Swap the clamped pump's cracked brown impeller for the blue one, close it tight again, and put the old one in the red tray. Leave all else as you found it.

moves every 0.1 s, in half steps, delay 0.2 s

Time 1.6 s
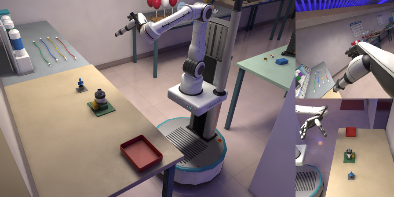C535 R467619604425541551541469586136t521485675i530648677m506649678r482650673l460647646e581600612

hold
Ri499500500m500498500
Ri497500500m500473498r500485502l500497502
Ri494500500m501437479r501441491l502469509
Ri493500499m502423446r502416458l509424494
Rm503445439r503430424l510414454
Rm502478457r502469435l506446436
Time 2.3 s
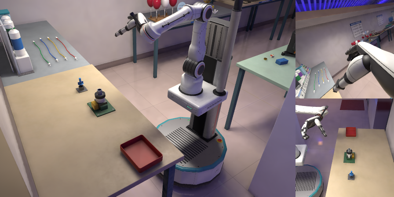C535 R467619604425541551541469586110t521484675i524647677m507584654r483588661l464608655e581600612

Rr501494471l501486452
Rm500499491r501500497l500501479
Rm500500494r501500497l501500495
R499494502r501500497l501500497
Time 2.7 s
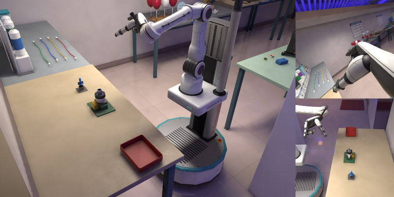C535 R467619604425541551541469586097t521484675i522643678m509562610r485556600l469555590e581600612

R499484502r500500497l501500497e500484500
R502478501r500500498e500474500
R502482501l500501498e500478500
Rr500501498
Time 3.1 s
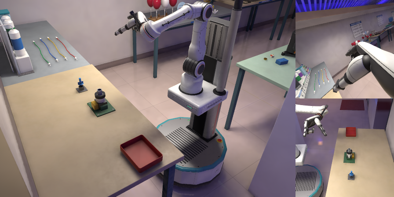C535 R467616604425541551541469586097t521484675i522643678m509562606r486556596l470554586e581597612

hold
hold
hold
B502500500
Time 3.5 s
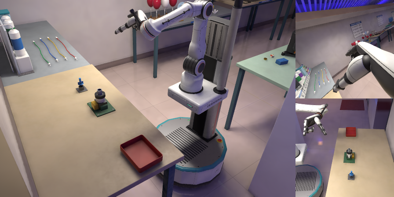C535 R467615604425541551541469586097t521484675i522643678m509562606r486557594l470555585e581596612

B511498500
B525494500
B539491501
B548489501
B554488501
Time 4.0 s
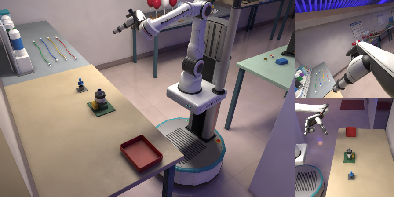C535 R461615600424541551541469586097t521484675i522643678m509562606r486557594l470556585e572596608

B557488500
B554488500
B547490501
B537492501
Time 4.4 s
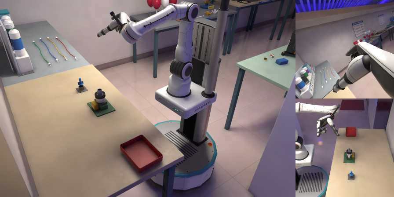C535 R439615588425541551541469586097t521484675i522643678m509562606r486557594l470556585e550596596

B524495500
hold
hold
hold
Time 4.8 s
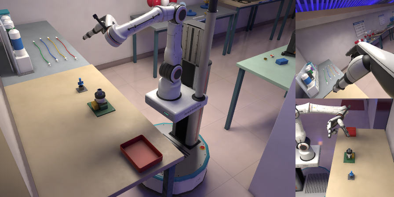C535 R426615581425541551541469586097t521484675i522643678m509562606r486557594l470556585e540596591

hold
hold
hold
hold
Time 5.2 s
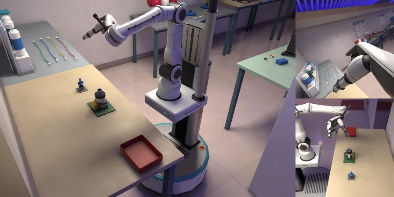C535 R426615582424541551541469586097t521484675i522643678m509562606r486557594l470556585e540596591

R504508486492494492500t500503501i500499500
R506522471482488483500t500508501i500494500
R508540455474484474500t500511501i500491500
R508560446470480465500t500512500i500492499
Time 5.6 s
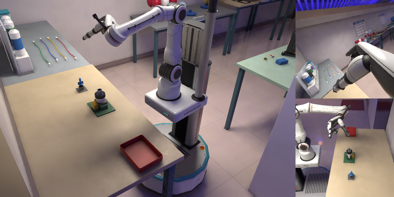C535 R427617579425546547537471588094t522486676i522640679m509562606r486557594l470556585e540596592

R508570442471478461500t499512500i499491499
R508572440472478459500t499513500i499489500
R506576439474478458500t500513500i500488500
R504576441479480457500t500512500i500488500
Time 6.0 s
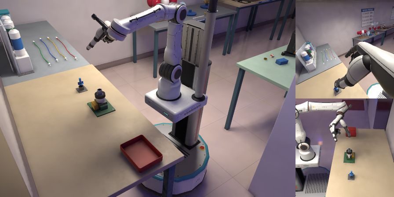C535 R429632566435572525519483597072t521502677i521628678m509562606r486557594l470556585e540596591

R504576441483482456500t500511500i500491500
R504576441485482456500t500503500i500495500
R503576443489482458500t500503500
R501574444493482457500t500501500i500498500
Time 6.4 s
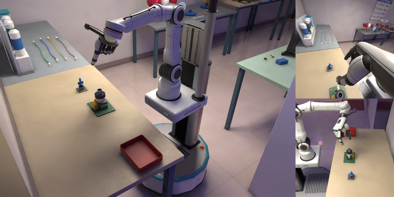C535 R431650552460591507503494600050t521517677i521614678m509562606r486557594l470556585e534597585

R501574444495484459500t501509499i501490499m500500497r500500497l501500498
R500570448497488464500t500501500i500499500m500499500r499500500l501500500
R501560465499492475500t500501500i500503500r500500501
R500546484500494485500m500500501l500500501
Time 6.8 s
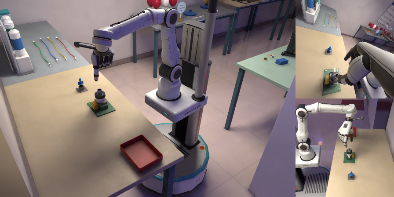C535 R433667539490600500491499600042t522521676i522608678m509562604r486557593l470556584e522599575

R501524496
hold
hold
hold
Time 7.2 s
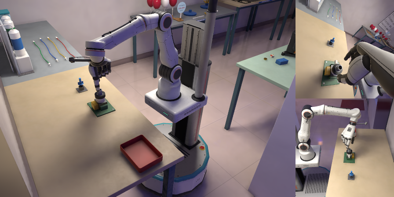C535 R433676535500600501487499599046t521520676i522613678m509562605r486557594l470555585e519600572

R501500502
hold
hold
hold
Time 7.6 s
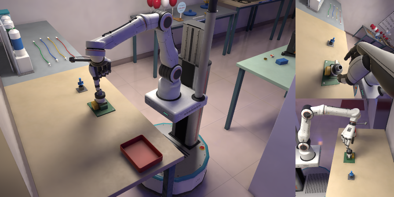C535 R433676535500600500487500599046t521520676i522613678m509562605r486557594l470555585e519600572

hold
hold
R501496502
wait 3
R501514504500512500500
R502528509500524500500
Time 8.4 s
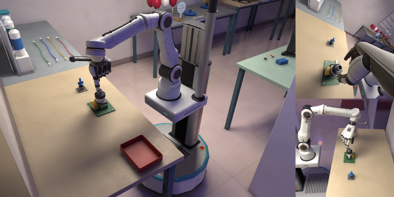C535 R433676535500600500487500599046t521520676i522613678m509562605r486557594l470555585e519600572

R501540511501532498500
R501546511501534498500
R502546507498524499500
R501540504500510500500
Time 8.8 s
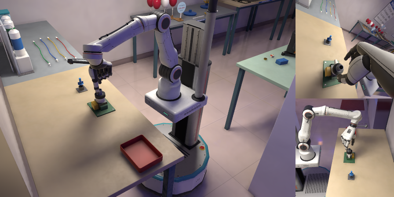C535 R434682537500600500506500600046t521520676i522613678m509562605r486557594l470555585e514602569

R503536503500504500500
R501530502
R501516502
hold
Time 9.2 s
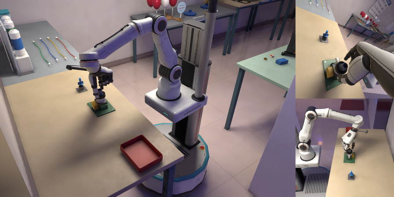C535 R434692537500600500515500599046t521520676i522613678m509562605r486557594l470555585e512603567

hold
hold
hold
hold
hold
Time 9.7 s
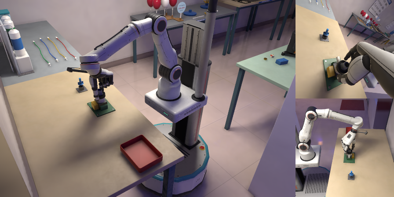C535 R434693537500600500515500599046t521520676i522613678m509562605r486557594l470555585e512603567

R501498502500498500500t500507500i500494500
R502498501500496500500t500513500i500489500
R502498501500494500500t500513500i500488500
R501498502500492500500t500511500i500488500
R501498502500480500500t500505499i500494499m500500499r500500499l500500499
R501500502500464500500t501517496i502483496m500500496r500500496l500500497
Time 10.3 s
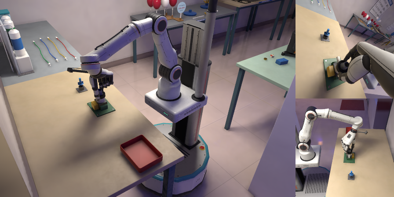C535 R434693537500600500511500599033t521529677i521605678m509562605r486557594l470555585e513603568

R501500504499444502500t502529492i504472492m500500495l501501496
R501498504499426502500t502530492i504472492m500500495r500500496l501501496
R501496502499414502500t502533492i504470492m500500496r500500496l501501496
R501496504499408502500m500500496r499500496
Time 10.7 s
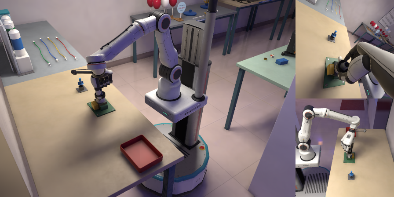C535 R434693537501600500477500597032t522529676i522602678m509562601r486557590l470556581e522599574

R501496504499408502500m500500496r499501496l501501497
R501498504498410501500m500500496r500501496l500501497
R501498504498412501500m500500496r500501496l500501497
R501498504497416503500m500500496r500501496l500501497
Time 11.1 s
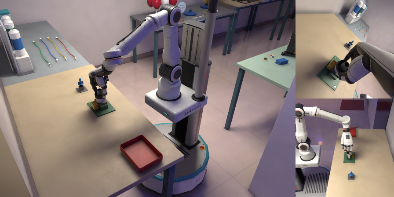C535 R434693537502600501420501560031t522529676i522602678m509562595r486558586l470557577e537596589

R501498504497428503500m500501496l500501497
R501498502498438501500r499502498
R501498502498450501500
R501498504498458501500
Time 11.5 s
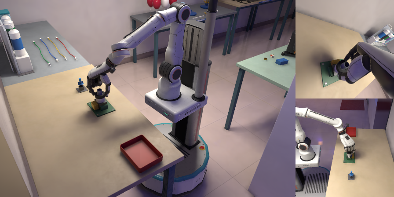C535 R434693537501600501400501504032t523530677i522602678m509563590r486558581l469559573e549597597

R501498504498462501500m500501499r500502498
R501498502498466501500
R501498502498468499500
R499498502498470499500
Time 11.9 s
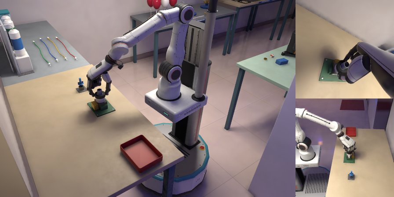C535 R434693537500600501404501472032t523530677i522603678m509564589r486561580l469559572e552598597

R499498502496472499500
R499498502498470499500
R499498502498470499500
R499496502498468499500
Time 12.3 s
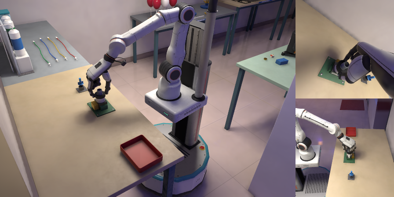C535 R434693537500600501413500451032t523530677i522603678m509564589r486561579l469559572e552597595

R500496500498466499500
R500496500498462499500
R499496502498458499500
R499496502498456499500
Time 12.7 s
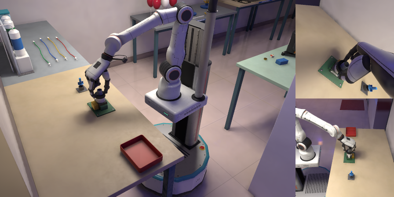C535 R434693537500600501428501431032t522530677i522603678m509564589r486561579l469559572e548597593

R500496500498452499500
R498494499499446498500t500531492
R498494501499438498500
R498494501499434498500
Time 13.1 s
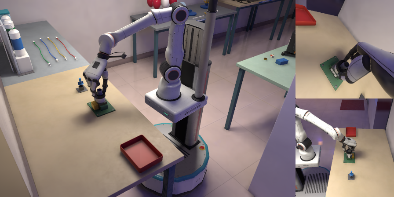C535 R434693537499600501457501410032t522530676i522603678m509564589r486561579l469559572e539596590

R500494500499430498500
R498494499499426498500
R498494501499424498500
R498494499499426496500
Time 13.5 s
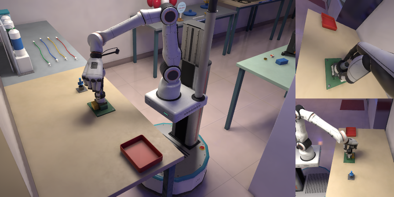C535 R434693537498600501507501400032t521530676i522603678m509564589r486561579l469559572e523598587

R498494499501440496500
R498494499501456496500
R500494500501478498500
R500494500501492498500
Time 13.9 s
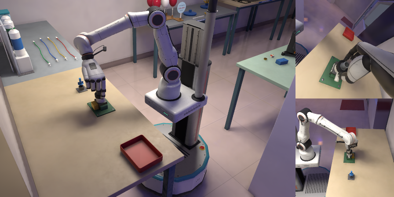C535 R434693537499600500554501416032t521530676i522603678m509564589r486561579l469559572e509602583

hold
hold
hold
hold
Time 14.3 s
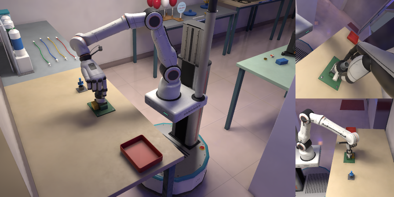C535 R434693537499600500560501420032t521530676i522603678m509564589r486561579l469559572e508602583

hold
R500494500498502499500t500516497i501484497
R500494500498506499500t500501500i500499500
R500494500500506500500t500499500i500501500
R500496500500508500500t500499500i500501500
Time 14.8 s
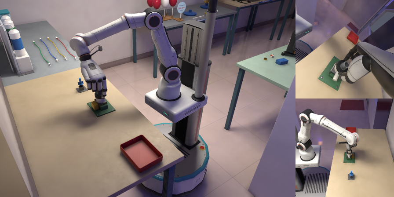C535 R434693537500600500558500419033t521530677i522604678m509564589r486561579l469559572e508602583

R500496500500520500500t500498500i500501500
R501498502500536500500t500498500i500502500
R501498502500554500500t500493500i500507500m500498506r500498505l501498504
R501498502499568502500t500494500m500497510l500498505
